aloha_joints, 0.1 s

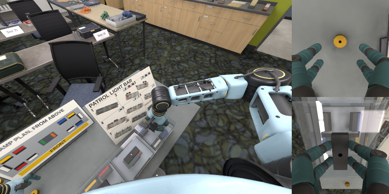R joints 83 40 -104 123 76 -77 46, 346 -97 1000, -1 0 -100, 77 64 0, 24, tips 19 -20 130, 19 20 130, -19 20 130, -19 -20 130. L joints 38 113 -102 120 -107 29 39, 159 491 897, 0 0 -100, 91 41 0, 70, tips 19 43 131, 19 -43 131, -19 -44 131, -19 43 131. Torso joints 839. Base. Camera 127 -10 1531, 60 -9 -79, -15 -99 0
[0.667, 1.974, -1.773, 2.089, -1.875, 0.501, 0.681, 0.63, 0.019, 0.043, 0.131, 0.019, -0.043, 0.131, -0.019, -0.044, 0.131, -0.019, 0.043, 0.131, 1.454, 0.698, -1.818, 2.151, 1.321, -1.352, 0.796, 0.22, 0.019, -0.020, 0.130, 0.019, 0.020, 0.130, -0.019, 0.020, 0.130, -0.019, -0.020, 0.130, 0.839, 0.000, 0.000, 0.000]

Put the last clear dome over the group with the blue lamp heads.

[0.667, 1.974, -1.773, 2.089, -1.875, 0.500, 0.681, 0.63, 0.019, 0.043, 0.131, 0.019, -0.043, 0.132, -0.019, -0.044, 0.132, -0.019, 0.044, 0.131, 1.415, 0.680, -1.844, 2.127, 1.268, -1.321, 0.805, 0.08, 0.019, -0.007, 0.125, 0.019, -0.001, 0.121, -0.019, -0.001, 0.121, -0.019, 0.001, 0.122, 0.839, 0.000, 0.000, 0.000]
